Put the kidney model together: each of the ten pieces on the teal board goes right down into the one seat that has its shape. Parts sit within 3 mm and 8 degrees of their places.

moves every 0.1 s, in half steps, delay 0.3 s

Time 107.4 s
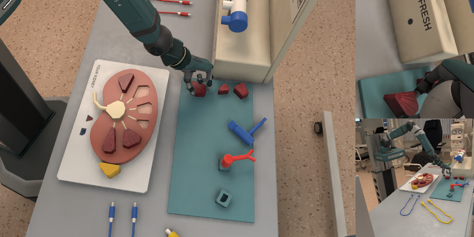C564 R529695373515592465592500540019t515523624i515570625m506544564e446573380

R501490499t500489500i500511500m500500503
R499484499503502500500t500483500i500517500m500500506
R497484500514516497500i500513500m500499507
R496486499527532496500t500492500m500500506
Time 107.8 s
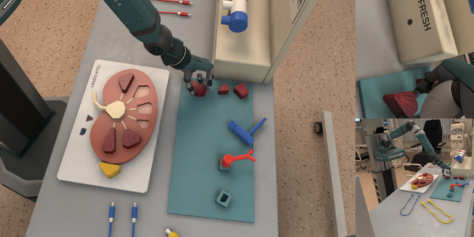C564 R529695373515592465592500540022t515521624i515573625m506544564e445573380

R493488499540544494500t500498500m500500505
R492488500548554491500
R490486499552558490500
R489486497552558490500
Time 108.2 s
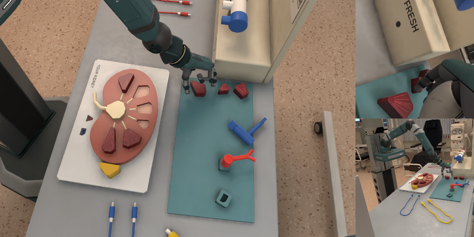C564 R529692373513595472595495529046t515505625i515588625m506543571e444570379

R489488497552556490500
R487488499554556489500
R486488500554556489500
R487490501552552490500
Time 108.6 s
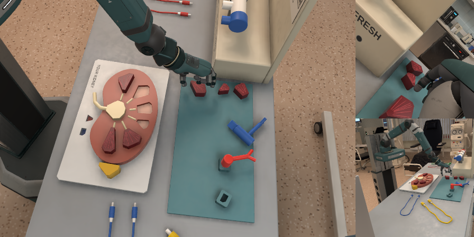C564 R527690374514599502598486487046t515505625i515589625m506544574e443568378

R489494500544542493500
R493496499534532494500
R496496499518518496500
R499498499507506499500
